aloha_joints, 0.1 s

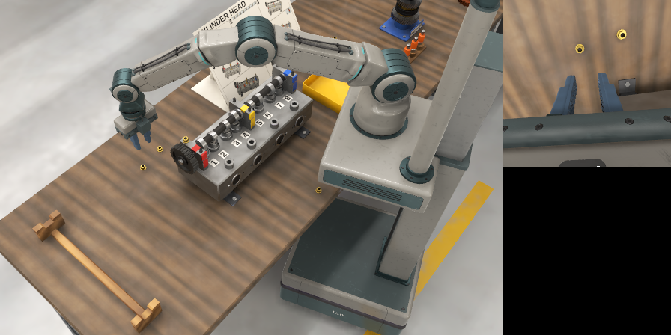R joints -26 63 -2 54 2 64 47, 678 287 129, -1 -1 -100, -39 -92 1, 28. Torso joints 593. Base. Camera 25 1101 1312, 22 -57 -80, -93 -36 0
[-0.452, 1.106, -0.039, 0.942, 0.037, 1.111, 0.820, 0.25, 0.593, 0.000, 0.000, 0.000]

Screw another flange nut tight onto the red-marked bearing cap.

[-0.419, 1.222, 0.021, 0.831, -0.023, 1.095, 0.533, 0.25, 0.593, 0.000, 0.000, 0.000]
